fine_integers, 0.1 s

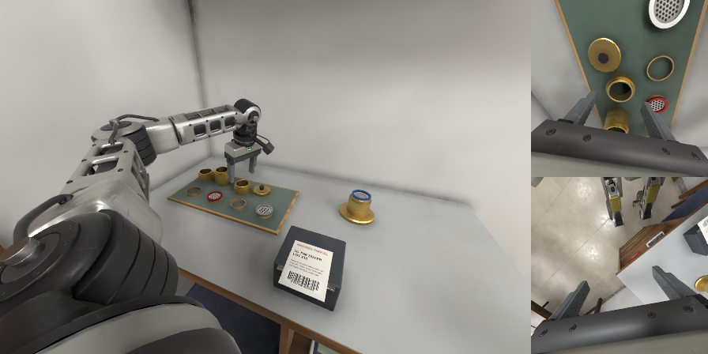R 306 -152 302, 0 0 -100, 0 100 0, 110. L 389 568 79, -2 20 -98, -99 -12 0, 78. Base. Head 52 29. Camera 96 71 388, 54 68 -49, 78 -62 0
30580,-15226,30249,-25,-31406,-24,11000,38910,56802,7903,-22501,19858,2227,7792,0,0,0,8994,5115

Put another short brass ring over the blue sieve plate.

30577,-15216,30251,-24,-31406,-21,11000,38977,56760,7931,-22475,19874,2245,7290,-1,2,2,8976,5123
